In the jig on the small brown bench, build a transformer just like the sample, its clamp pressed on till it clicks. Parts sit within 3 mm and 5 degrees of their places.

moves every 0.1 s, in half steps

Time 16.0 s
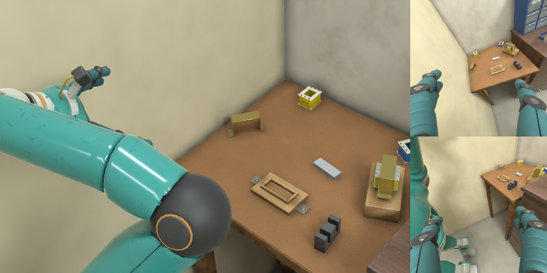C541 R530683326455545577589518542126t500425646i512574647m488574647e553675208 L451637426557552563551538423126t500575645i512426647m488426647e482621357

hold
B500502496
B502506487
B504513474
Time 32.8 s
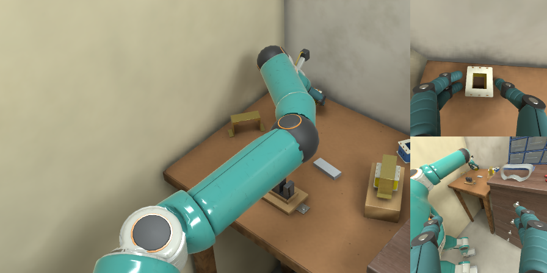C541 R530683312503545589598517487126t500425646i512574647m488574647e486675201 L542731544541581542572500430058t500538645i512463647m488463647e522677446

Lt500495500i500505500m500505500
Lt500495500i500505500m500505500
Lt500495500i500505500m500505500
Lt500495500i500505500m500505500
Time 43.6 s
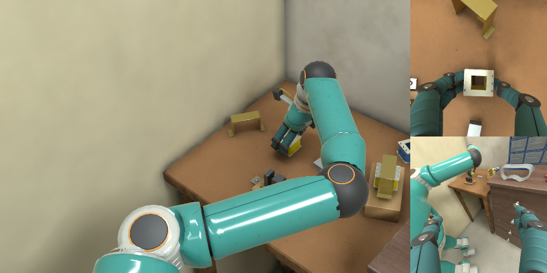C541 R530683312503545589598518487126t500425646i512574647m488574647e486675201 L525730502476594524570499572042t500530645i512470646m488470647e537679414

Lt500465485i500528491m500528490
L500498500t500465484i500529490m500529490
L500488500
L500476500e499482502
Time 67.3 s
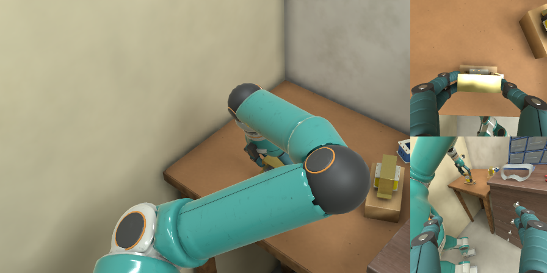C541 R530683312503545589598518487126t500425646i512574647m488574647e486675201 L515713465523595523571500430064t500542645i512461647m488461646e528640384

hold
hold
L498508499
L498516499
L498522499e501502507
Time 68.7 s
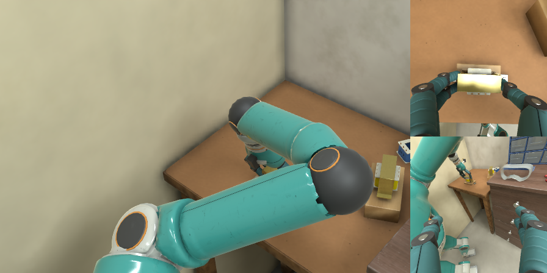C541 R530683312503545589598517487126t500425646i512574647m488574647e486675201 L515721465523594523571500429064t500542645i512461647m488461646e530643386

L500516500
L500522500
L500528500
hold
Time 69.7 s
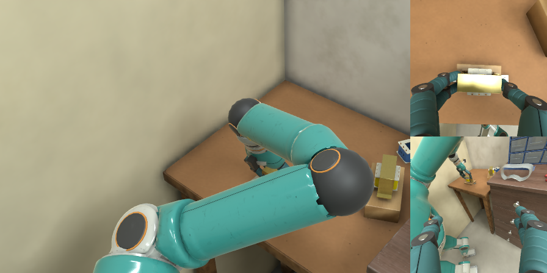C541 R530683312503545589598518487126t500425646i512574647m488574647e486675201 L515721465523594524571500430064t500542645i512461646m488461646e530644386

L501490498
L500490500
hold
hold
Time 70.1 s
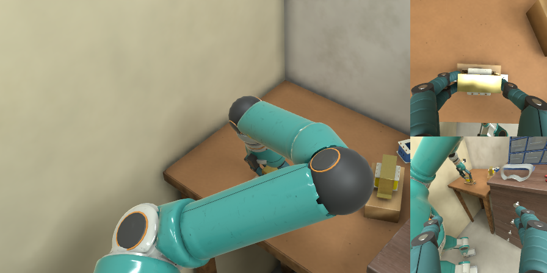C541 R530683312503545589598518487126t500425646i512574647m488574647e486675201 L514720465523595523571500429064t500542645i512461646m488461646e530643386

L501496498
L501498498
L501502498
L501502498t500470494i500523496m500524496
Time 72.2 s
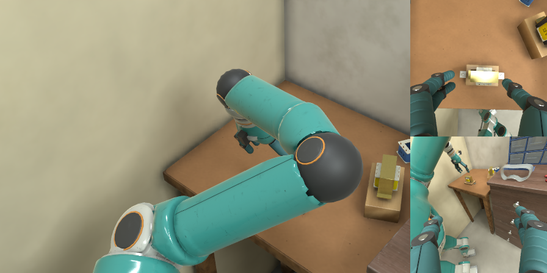C541 R530682312503545589598517487126t500425646i512574647m488574647e486675201 L510704467525594523571499429085t500552646i512449647m488450646e526636387

L453454529502500501500e487478538
L464470521e490486531
L476484513e498498523
L489494506e500502513
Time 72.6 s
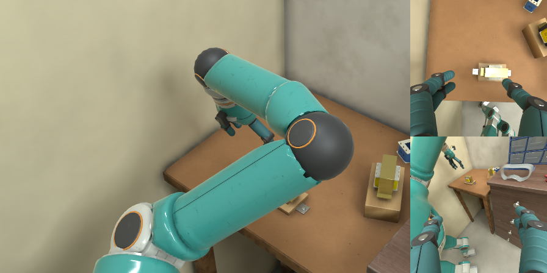C541 R530683312503545589598518487126t500425646i512574647m488574647e486675201 L502697471525594524571499429085t500552646i512449647m488450646e524633393

L496498503e502502505
L499500502501500498500e501502503
hold
hold
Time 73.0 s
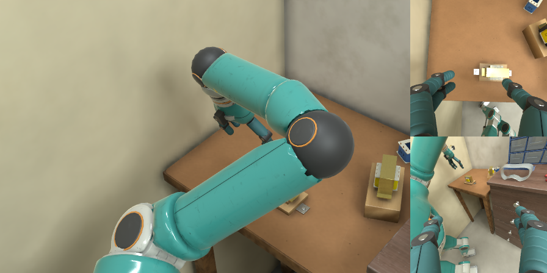C541 R530683312503545589598518487126t500425646i512574647m488574647e486675201 L501696472525594524571499429085t500552646i512449647m488450646e524633394

hold
hold
hold
hold
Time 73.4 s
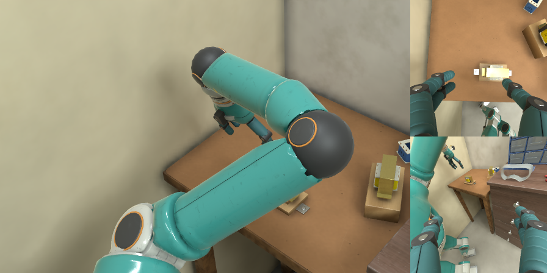C541 R530683312503545589598517487126t500425646i512574647m488574647e486675201 L501696472525594524571499429085t500552646i512449647m488450646e524633394

hold
hold
hold
hold
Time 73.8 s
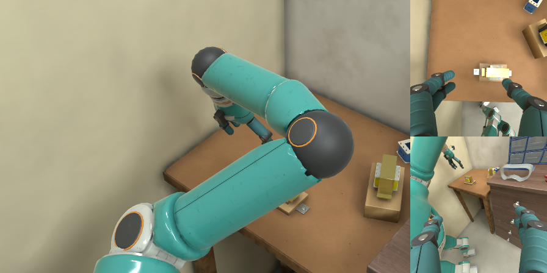C541 R530683312503545589598518487126t500425646i512574647m488574647e486675201 L501696472525594524571499429085t500552646i512449647m488450646e524633394

done
